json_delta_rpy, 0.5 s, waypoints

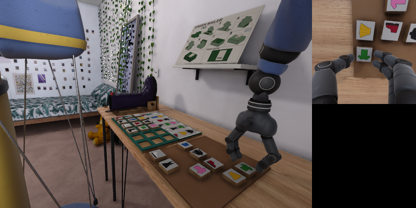R 513 -621 794, 1 0 -100, 20 98 0, 51, tips 0 -38 176, 15 37 178, -15 36 178. Camera -17 -719 1083, 66 71 -23, 74 -68 4

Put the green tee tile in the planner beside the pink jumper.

{"arm": {"position": {"x": -1.0, "y": 0.7, "z": -21.1}, "rotation": {"roll": -0.1, "pitch": 0.2, "yaw": 0.9}, "thumb": {"thumb_x": 0.0, "thumb_y": -0.2, "thumb_z": 0.0}, "index": {"index_x": 0.0, "index_y": -0.6, "index_z": 0.1}, "middle": {"middle_x": 0.0, "middle_y": -0.2, "middle_z": 0.0}}}
